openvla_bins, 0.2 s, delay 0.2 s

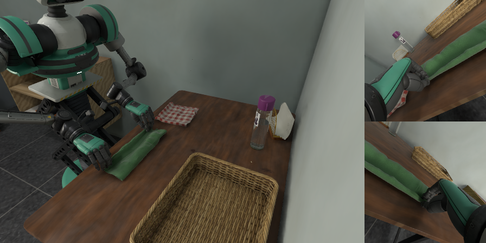R -278 154 807, 32 87 38, 81 -5 -58, 0, tips 14 41 124, 22 52 126, 4 52 125, -13 51 122, -28 53 109. L -162 33 981, 32 86 39, -82 5 57, 0, tips 14 -42 124, 18 -54 126, 4 -52 125, -13 -52 122, -28 -53 109. Base. Camera 589, -2 -83 -55

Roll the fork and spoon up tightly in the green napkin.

128 128 128 128 128 128 48 128 128 128 128 128 128 128 127 128 127 131 128 128 130 128 128 128 128 128 128 128 45 128 128 128 128 130 128 128 128 128 128 128 128 128 126 128 128 128 128
